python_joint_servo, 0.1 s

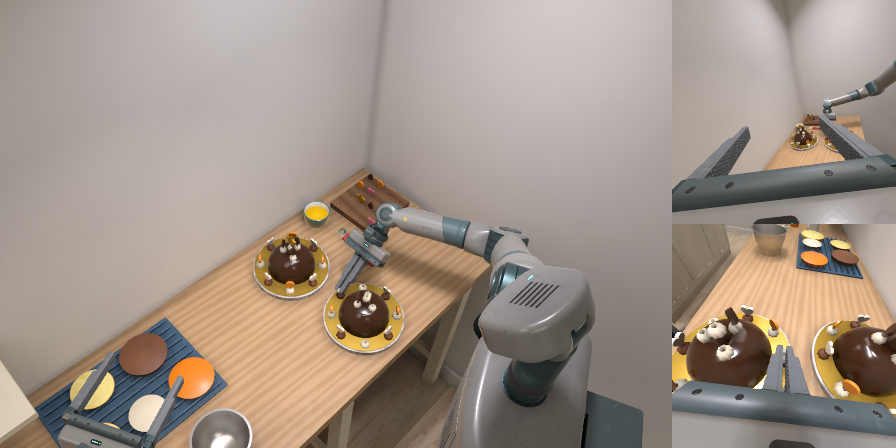R joints -2 53 -3 83 -80 71 -82, 499 -460 942, 28 66 -69, 92 -39 0, 5. L joints 44 28 -13 86 -68 77 -59, 684 133 1337, 11 -99 -7, -99 -10 -8, 128. Torso joints 932. Base. Camera 207 482 2342, 21 -63 -75, -93 -37 5
right.servo_j([-0.026, 0.933, -0.055, 1.452, -1.396, 1.232, -1.440])
right.gripper.move(0.005)
left.servo_j([0.769, 0.483, -0.234, 1.496, -1.183, 1.352, -1.035])
left.gripper.move(0.128)
torso.move(0.932)
base.move(0.000, 0.000, 0.000)

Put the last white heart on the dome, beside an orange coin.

right.servo_j([-0.022, 0.932, -0.058, 1.449, -1.396, 1.234, -1.440])
right.gripper.move(0.020)
